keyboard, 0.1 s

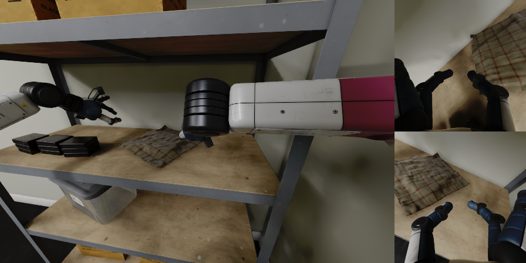R 2 160 400, -5 49 87, 92 -31 23, 29, tips 0 -24 145, 23 102 129, 0 22 146, -23 102 129. L -375 160 584, 32 50 81, 62 54 -58, 28, tips 0 24 145, 23 -102 129, 0 -22 146, -23 -103 129. Camera 1253, 0 38 93, 100 0 0

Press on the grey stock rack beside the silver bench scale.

R> s1 L> a1 s1
